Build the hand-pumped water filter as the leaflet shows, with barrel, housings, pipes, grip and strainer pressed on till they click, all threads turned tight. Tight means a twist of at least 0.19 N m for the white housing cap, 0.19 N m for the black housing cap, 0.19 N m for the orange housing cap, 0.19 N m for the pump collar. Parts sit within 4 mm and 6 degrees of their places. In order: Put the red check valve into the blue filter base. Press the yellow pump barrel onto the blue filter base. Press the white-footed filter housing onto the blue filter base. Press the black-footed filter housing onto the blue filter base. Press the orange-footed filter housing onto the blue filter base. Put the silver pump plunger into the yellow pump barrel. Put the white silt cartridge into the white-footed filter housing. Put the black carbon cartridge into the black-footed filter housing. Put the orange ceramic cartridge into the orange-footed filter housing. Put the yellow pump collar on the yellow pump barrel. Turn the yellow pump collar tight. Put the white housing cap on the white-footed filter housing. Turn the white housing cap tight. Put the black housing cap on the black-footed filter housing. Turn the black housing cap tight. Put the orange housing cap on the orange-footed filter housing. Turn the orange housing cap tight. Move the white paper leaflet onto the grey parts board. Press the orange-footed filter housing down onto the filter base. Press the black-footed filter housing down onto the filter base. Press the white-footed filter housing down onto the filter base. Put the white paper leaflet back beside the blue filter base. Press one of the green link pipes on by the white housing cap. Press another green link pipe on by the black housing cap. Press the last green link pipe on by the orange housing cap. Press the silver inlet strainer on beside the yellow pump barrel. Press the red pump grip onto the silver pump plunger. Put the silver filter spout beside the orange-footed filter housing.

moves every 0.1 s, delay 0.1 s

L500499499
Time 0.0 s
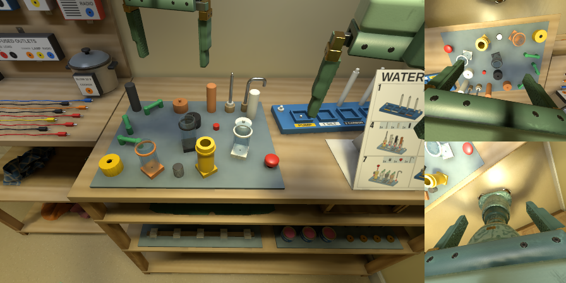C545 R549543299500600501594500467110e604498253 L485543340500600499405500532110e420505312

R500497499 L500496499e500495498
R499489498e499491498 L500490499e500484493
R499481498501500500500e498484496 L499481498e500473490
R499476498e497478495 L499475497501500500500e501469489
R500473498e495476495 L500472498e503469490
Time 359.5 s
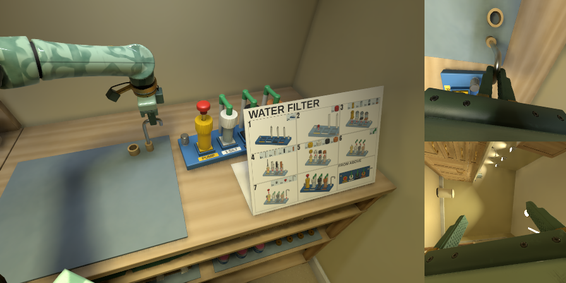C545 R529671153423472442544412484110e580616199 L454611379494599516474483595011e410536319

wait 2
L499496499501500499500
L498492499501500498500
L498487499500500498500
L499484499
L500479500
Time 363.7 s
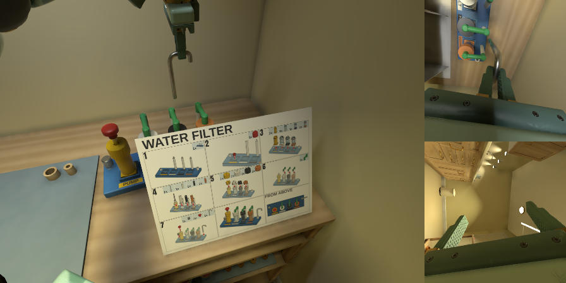C545 R529671153424472442544412484110e579617199 L482558382495598517470482594011e435512321

B507492500
hold
hold
hold
hold
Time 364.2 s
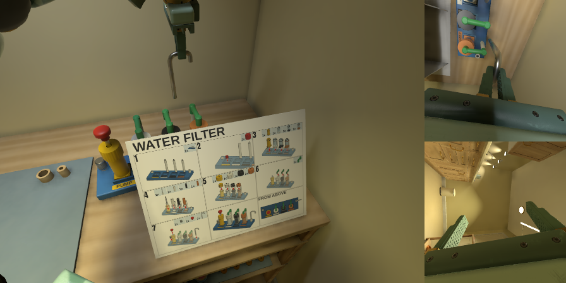C545 R529671153423472442544412484110e579617199 L482558382495598517470482594011e435512321

hold
hold
hold
hold
hold
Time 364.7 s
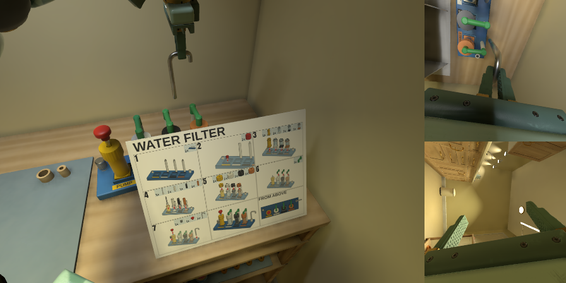C545 R529671153423472442544412484110e579617199 L482558382495598517470482594011e435512321

L512499501
L524499502500499500500
L537501504500498500500
L545504505500498500500
L540520504501498500500
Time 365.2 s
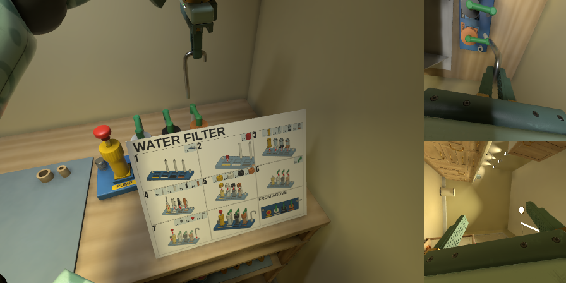C545 R529671153423472442544412484110e579617199 L495558384495599516469483593011e446513322

L531538503501498500500
L520547503
L514550503
L511544501e508519503
L508534501
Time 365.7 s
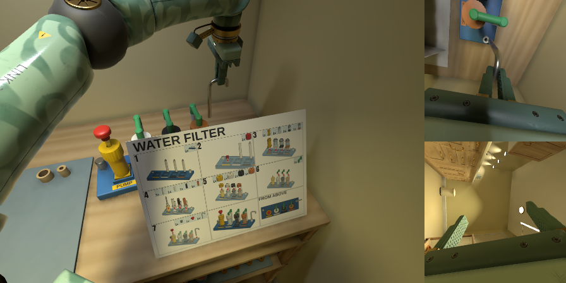C545 R529671153423472442544412484110e579617199 L509581385494599516467483593011e461525323

L506524500500500500500
L504517500500499500500
L502509500
hold
hold
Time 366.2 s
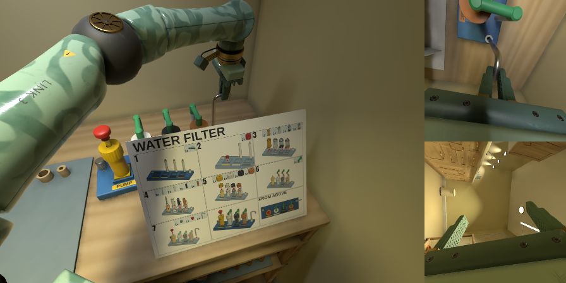C545 R529671153423472442544412484110e579617199 L511591386494598516466483592011e465531324

hold
L500507500500500499500
L500514500
L499514500
L499510500
L500508500
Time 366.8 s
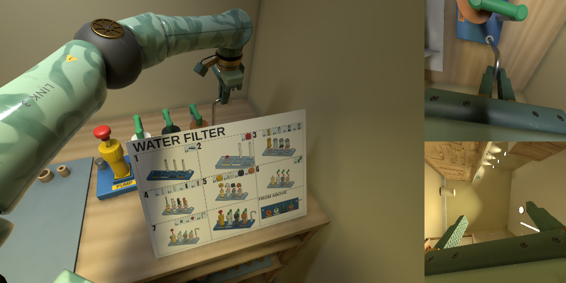C545 R529671153423472442544412485110e579617199 L511596386495599516466483592011e464534324

L500506500
L500503500
L500501499
hold
hold
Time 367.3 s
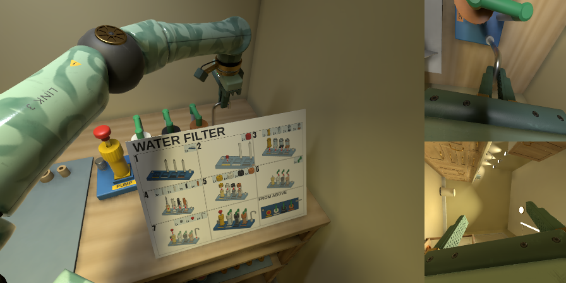C545 R529671153423472442544412484110e579617199 L511599386495599516466483592011e464535324

L500503500
L500508500
L500510500
L500509500
L500508500
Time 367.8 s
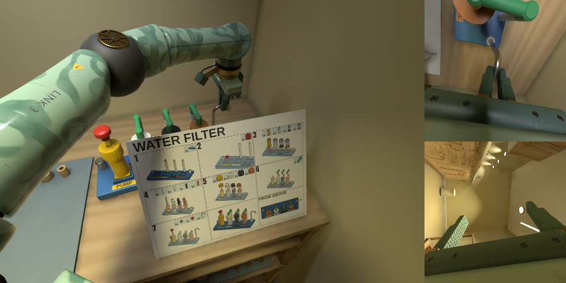C545 R529671153423472442544412484110e579617199 L511602386495599516466483592011e464537324

L500508499
L500505499
hold
hold
L500499500500500500511
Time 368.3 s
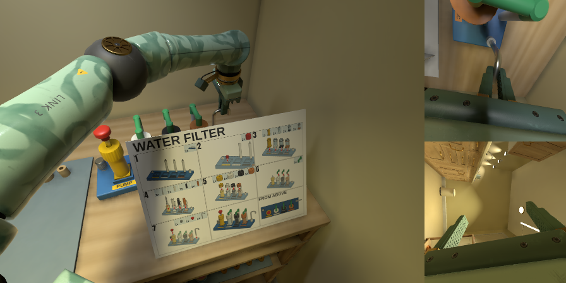C545 R529671153423472442544412484110e579617199 L511605386495599516466483592011e465539324

hold
hold
hold
L500499499
L500494498
L499486498
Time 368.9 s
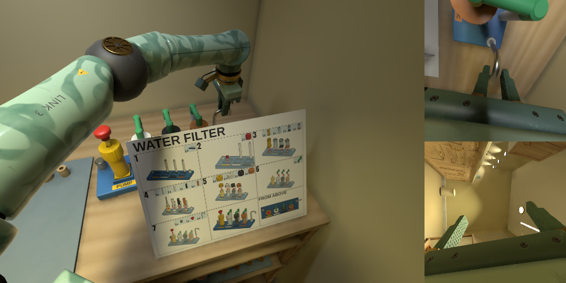C545 R529671153423472442544412484110e579617199 L511605386495599516466483592022e465539324

L496473496
L490464492500500499500e479470502
L474464482498500499500
L458469471496500499540
L451472467496500499540
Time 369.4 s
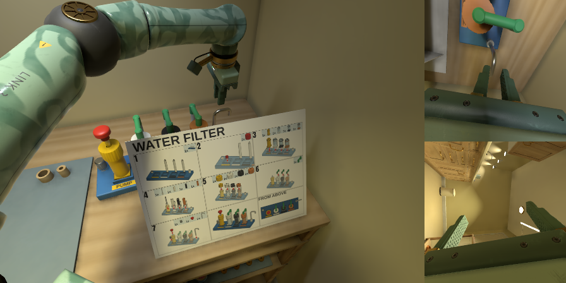C545 R529671153423472442544412485110e579617199 L503589380496599515466484593022e445523325

L450474466496500499540
L451475465495500499540
L453476466495500499534
L459479471495500500500
L466483477496500500500
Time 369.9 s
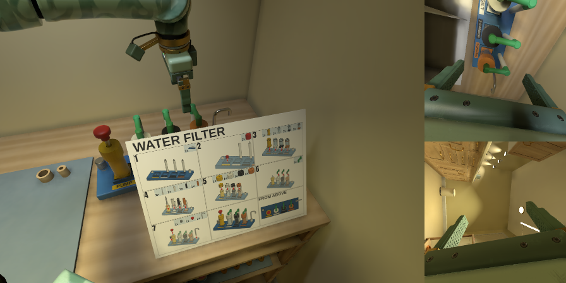C545 R529671153423472442544412484110e579617199 L479576363499600510466490593110e419515318

L475487483497500500500
L483491488
L491496493
hold
L500500500499499500500
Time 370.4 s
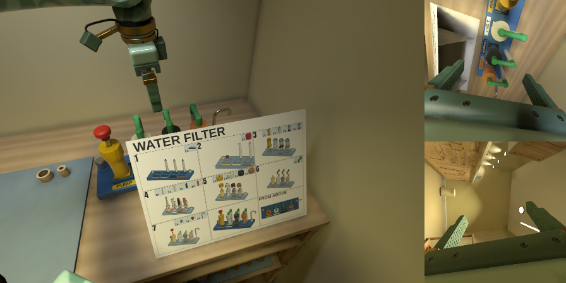C545 R529671153423472442544412484110e579617199 L467570355499600506466494594110e407514311

L500499500
hold
hold
hold
hold
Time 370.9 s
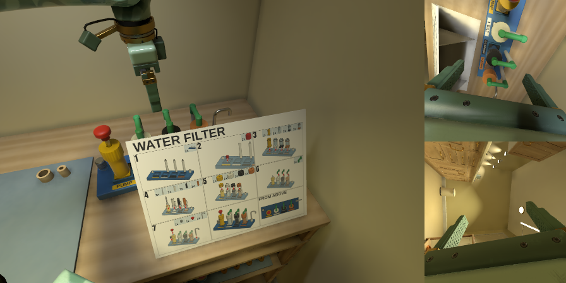C545 R529671153423472442544412484110e579617199 L467570355499600505465495594110e407514311

hold
hold
hold
hold
hold
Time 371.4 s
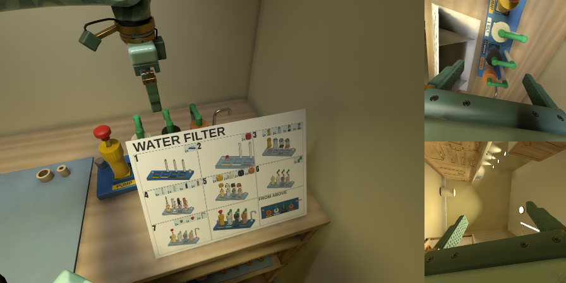C545 R529671153423472442544412484110e579617199 L467570355499600505465495594110e407514311

done
